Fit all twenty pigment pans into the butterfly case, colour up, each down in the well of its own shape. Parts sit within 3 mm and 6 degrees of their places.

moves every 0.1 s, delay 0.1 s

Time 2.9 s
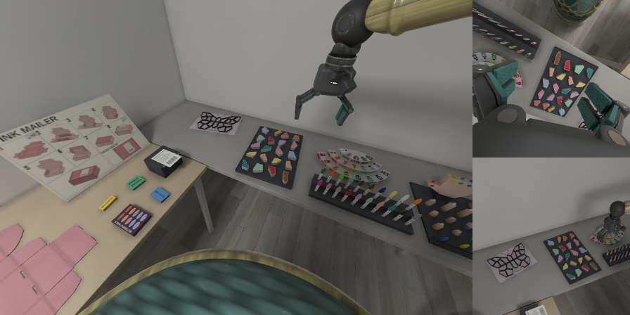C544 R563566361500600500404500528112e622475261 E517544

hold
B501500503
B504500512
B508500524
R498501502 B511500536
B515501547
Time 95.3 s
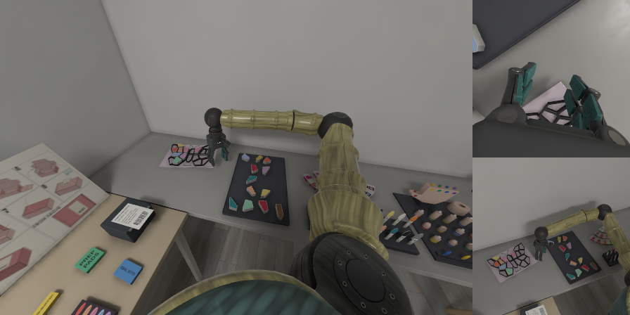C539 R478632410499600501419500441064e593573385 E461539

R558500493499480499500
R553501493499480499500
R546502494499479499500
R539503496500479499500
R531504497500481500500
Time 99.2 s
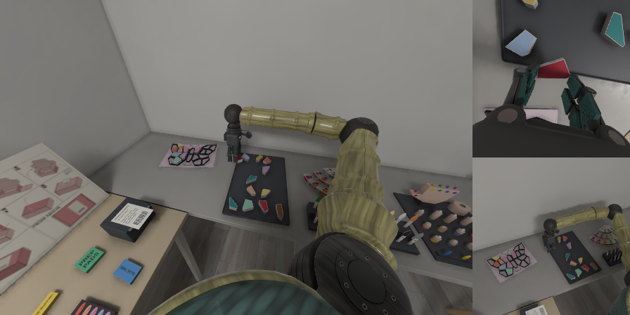C539 R493630416501600500472500404054e607574377 E461539

R443500524501499500500
R442500523501499500500e445496522
R441499524501498501500e442500520
R442500524e441500517
R442500524e440499514
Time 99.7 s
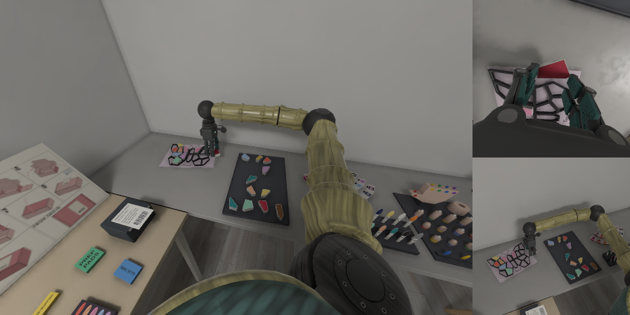C539 R462630429501600500475500403054e576571391 E461539

R442500523502499500500e438499511
R442499524e439498507
R442500524501498500500e436499504
R443500524e434500501
R444500523e435501497
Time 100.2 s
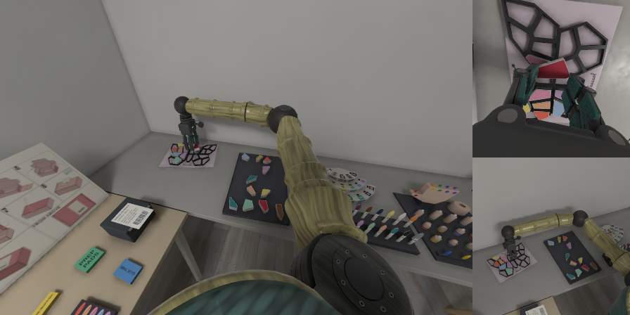C539 R431630442501600500477500403054e542570396 E461539

R447500522502499501500e438503494
R452500520502498501500
R458501518
R466503515
R473505512501499500500
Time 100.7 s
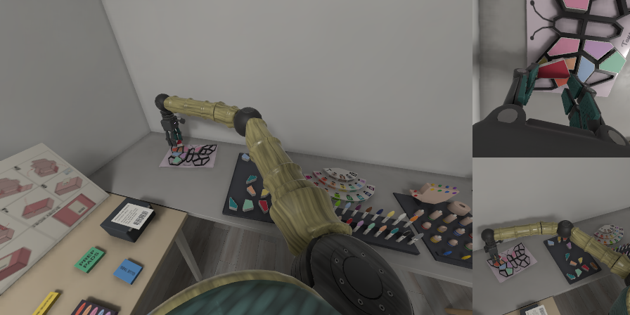C539 R404630453501600500479500402054e508571393 E461539

R481507509
R487507506501499500500
R493506504
R497503502e496505498
R499502501e500504499
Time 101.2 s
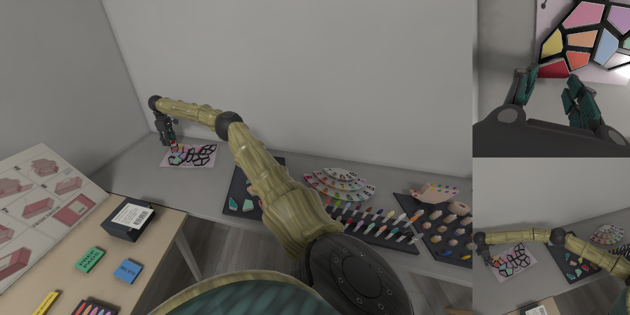C539 R394634457501600500481500402054e492573388 E461539

Re500502500
hold
hold
hold
hold
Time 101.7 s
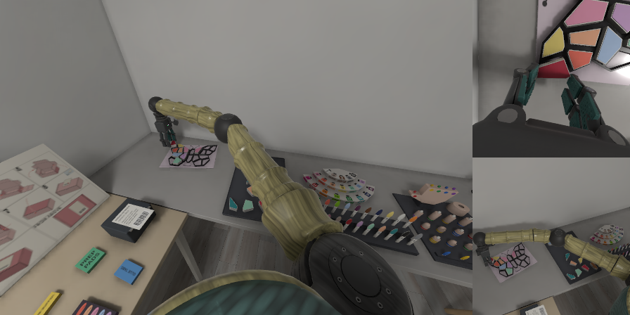C539 R394635458501600501481501402054e492575388 E461539

hold
hold
R500499499
R501499499
hold
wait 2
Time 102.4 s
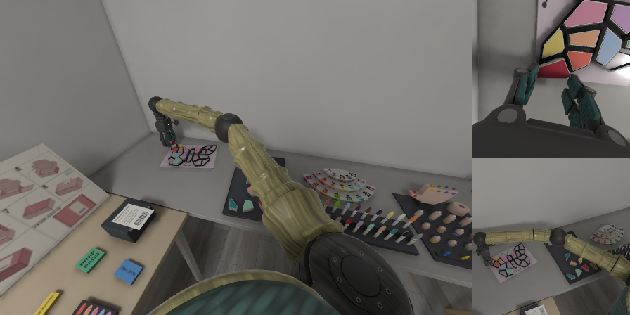C539 R394635458501600501481501402054e493575388 E461539

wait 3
R499502500
R499504499
R500507499
R500508500
R500509500
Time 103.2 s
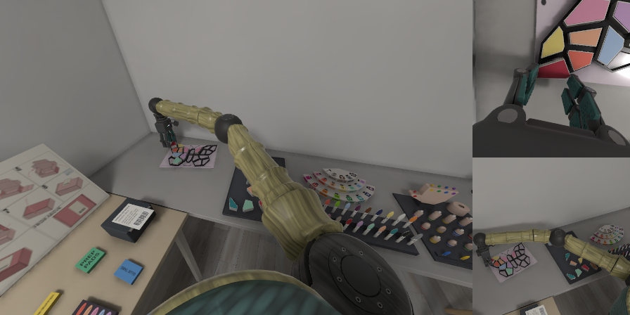C539 R394637458501600501481501402054e492576388 E461539

R499507499
R500504499
R500502500
R500501500
hold
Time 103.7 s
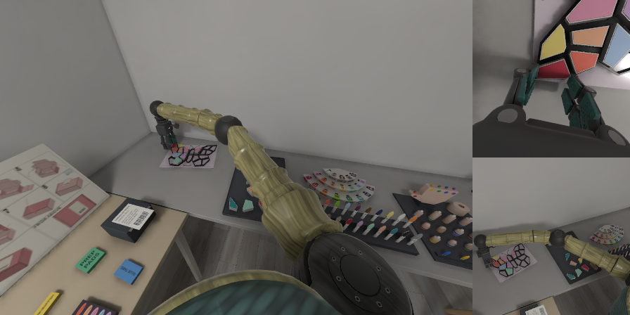C539 R394640458501600501481501402054e492577388 E461539

R500500500501500500500
hold
hold
R500500500500500500510
R500500500500500500509
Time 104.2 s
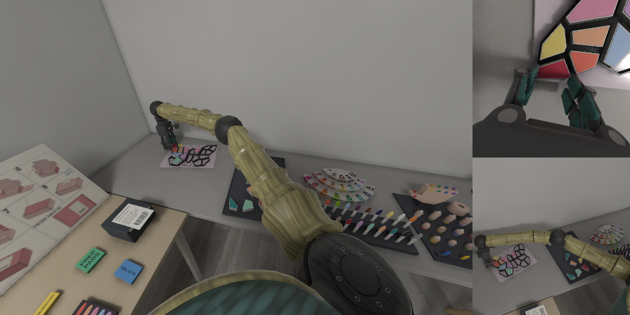C539 R394640458501600501481501402054e492577388 E461539

hold
hold
R500498499
R500494499
R500486499
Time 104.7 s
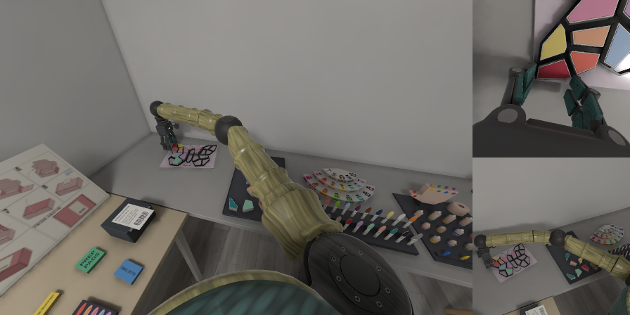C539 R394640458501600501481501402063e492577388 E461539

R502470498500502500500e505489501
R506455496500505500493
R514452491500511500500
R522457485500518500500
R533475478500525500500e553487513
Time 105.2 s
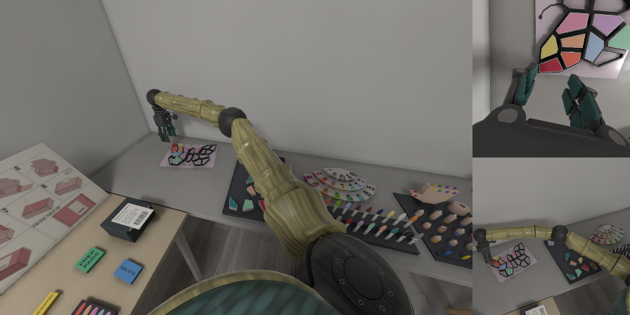C539 R397623456501600502472502404056e498568390 E461539

R541490474499529500500e560496514
R547499470499532500500e566497511
R550500467499533500500e566498508
R551500466499533500500e565499504
R551500467498533500500e560500501
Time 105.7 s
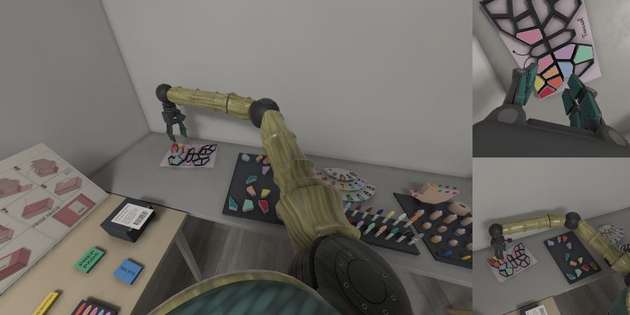C539 R419616441501600502427502431056e530563395 E461539

R550501467498533500500e558502498
R550501466499533500500e557501495
R551500466499533500500e557500492
R551500466498533500500e555502490
R551501466498533499500e553504488
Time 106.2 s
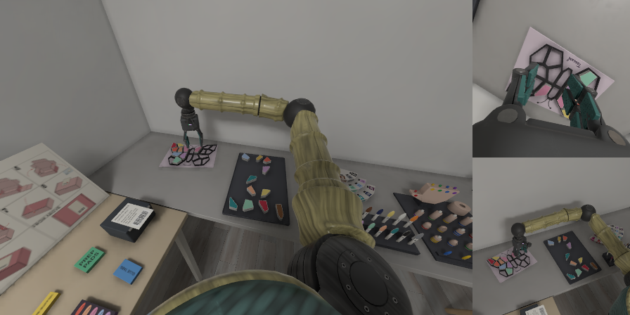C539 R446616424500600502401500485056e563563393 E461539

R550500467499532499500e553502485
R550500467499532500500e551505483
R549500467499533500500e550506481
R546501469499533499500e545507481
R541500472499533499500
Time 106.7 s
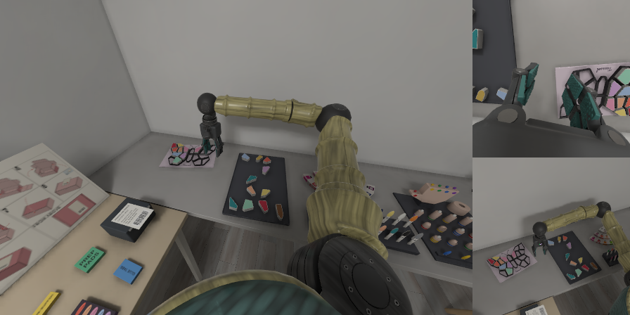C539 R472616406500600501410499544056e591565385 E461539

R535500476499533500500
R529500480499532500500
R523501485499529499500
R516501489499525499500
R510500492499517500500
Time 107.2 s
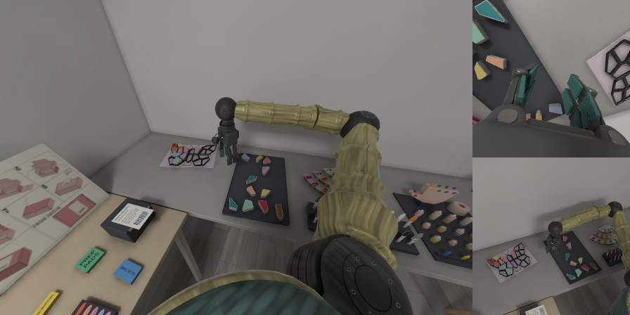C539 R490616395500600501450499586056e609568375 E461539

R506500496500510500500
R503500498500505499500
hold
hold
B499500500
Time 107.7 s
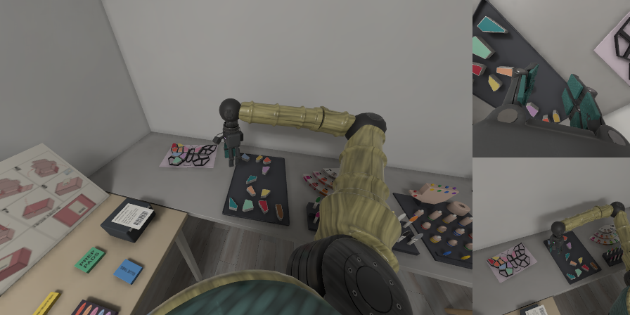C539 R494616392500600500467500594056e612568373 E461539

B491500500
B477500500
B462500501
B451500501
B447500501
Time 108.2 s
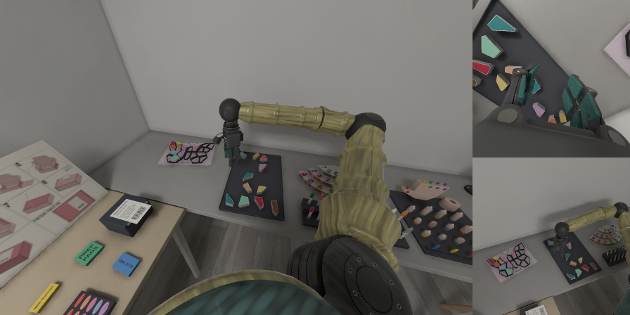C539 R494617392501600500466500594056e612568373 E461539

B450500500
R499500500 B458500500
B470500500
hold
hold
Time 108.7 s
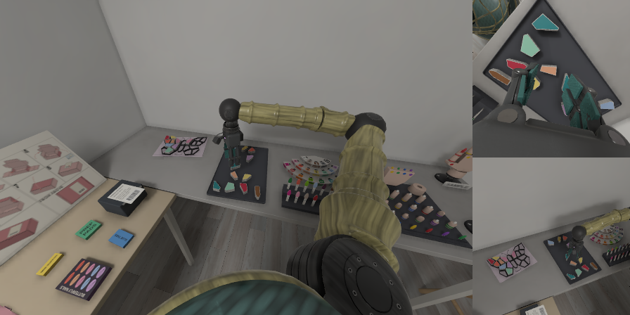C539 R493616393500600500466500594056e612569374 E461539

hold
hold
hold
hold
hold
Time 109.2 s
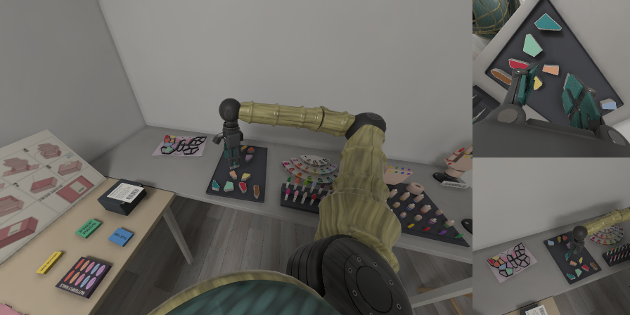C539 R494616393500600500466500594056e612568374 E461539

hold
hold
hold
R499501500
R500504500
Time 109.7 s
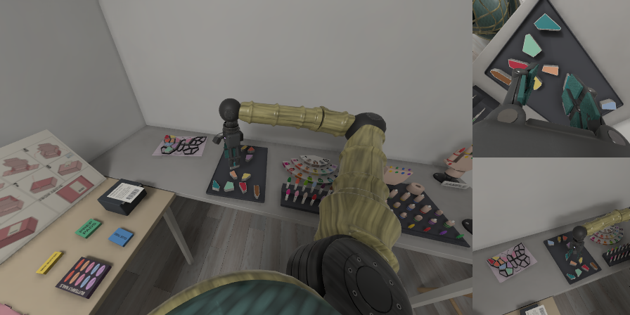C539 R494616392500600500466500594056e612568374 E461539

R500514499
R499526499
R499534500
R500535500
R500523499
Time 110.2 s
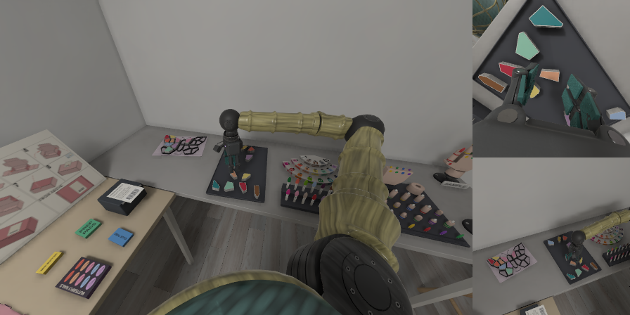C539 R493628392501600500466500594056e612570374 E461539

R500510499
hold
hold
hold
R499503500500500501500
R498508499501499501500
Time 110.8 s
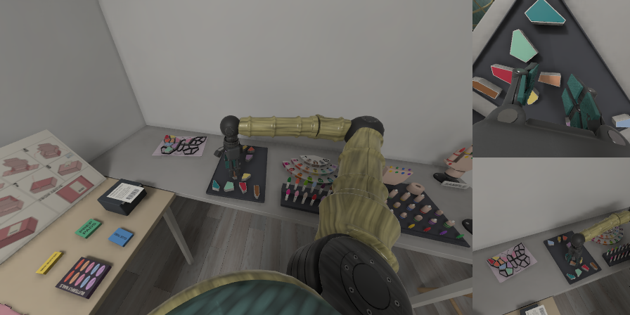C539 R493633392500600500466500594056e612572374 E461539

R499512499
R499514499
R499512499
R500509499
hold
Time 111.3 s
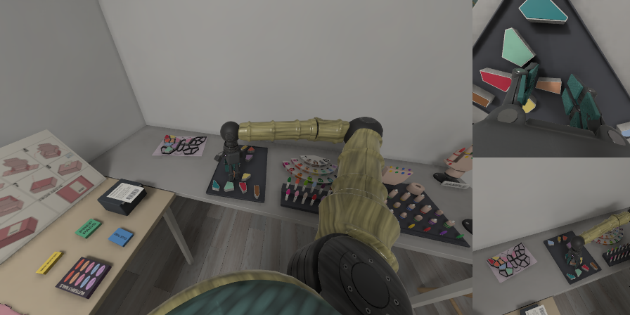C539 R493639392500600501465499594056e612573374 E461539

hold
R499499500500500501483
hold
R500500499500500500500
R500500499
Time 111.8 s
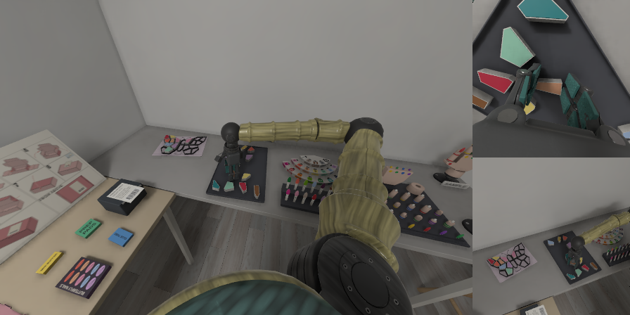C539 R493640392499600501465499594048e613573374 E461539

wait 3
R499495500
R499489500e501502500
R497480502500497500500
R495476506500494500500
R488480514500487500500
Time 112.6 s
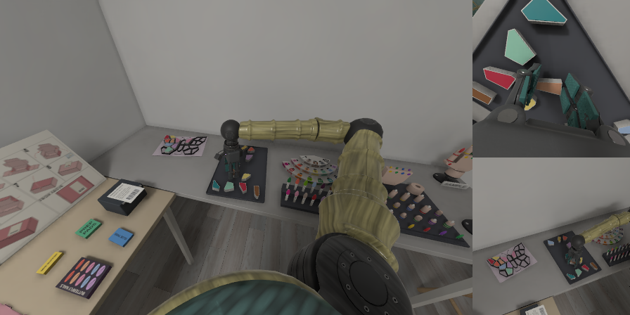C539 R493636393499600501464499593048e612573374 E461539

R481489521500479499500
R474496531500472499500
R469499538500467500500
R465499542500465501500e463497519
R463500545501465501500e459498519
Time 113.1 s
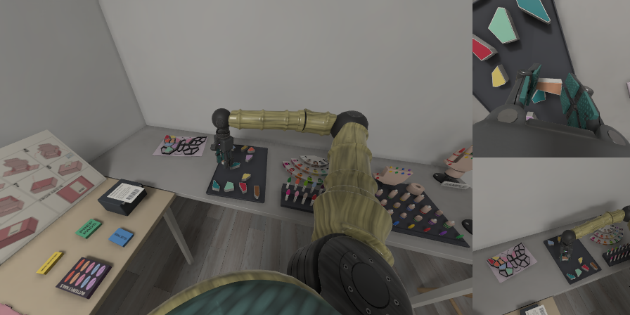C539 R482630406500600499429500570048e600569381 E461539

R462500546501465500500e455499519
R462499546501464500500
R462500545501464501500
R463500545501464501500e454500513
R463499546502464500500e450501512
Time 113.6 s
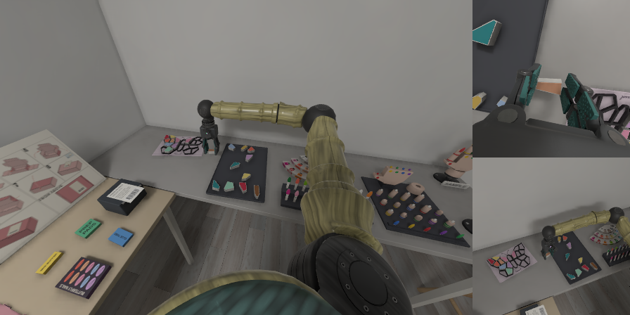C539 R462630431500600498401500511048e576567391 E461539

R463500546502464500500e448500510
R463500544502464501500e448502508
R466499541501465501500e450503505
R469500537501465501500e452504503
R473502533502465500500e455503501
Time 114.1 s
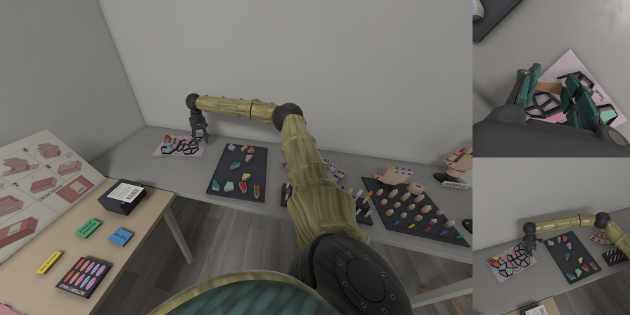C539 R443630455500600498415499447048e547568396 E461539

R477504528502465500500e461505499
R482504522502467501500e468507500
R487506515501472501500
R492506511501479500500
R495505506501487500500
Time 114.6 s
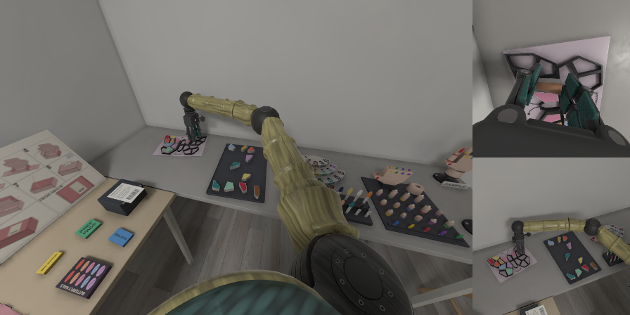C539 R431632469500600499461499408048e528571396 E461539

R498503503501494500500
R499501500
hold
hold
R500500500
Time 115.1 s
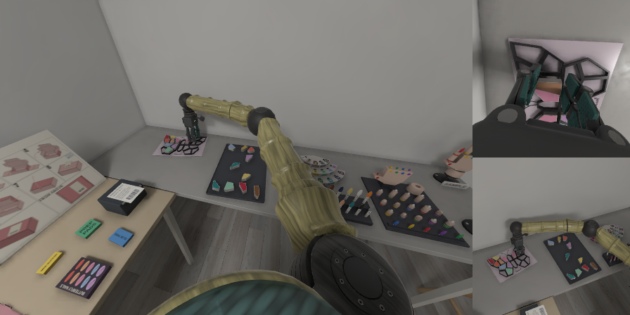C539 R430634470500600500472500404048e525572396 E461539

hold
hold
R499501499
R498504499
R499507499
